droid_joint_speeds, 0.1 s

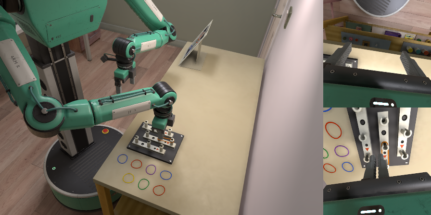R joints 56 11 -83 81 57 -85 47, 554 29 883, 1 0 -100, -38 92 -1, 6. L joints 22 35 -69 135 34 -106 98, 275 110 920, 0 -1 -100, -30 95 -1, 110. Torso joints 791. Base. Camera 941 -489 1632, -44 58 -68, 77 64 5

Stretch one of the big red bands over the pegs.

[0.01, 0.49, -0.07, 0.36, 0.11, 0.09, -0.85, 0.97, 0.00, 0.01, 0.01, 0.00, 0.00, 0.01, -0.01, 0.00, 0.000, 0.000, 0.000, 0.00]
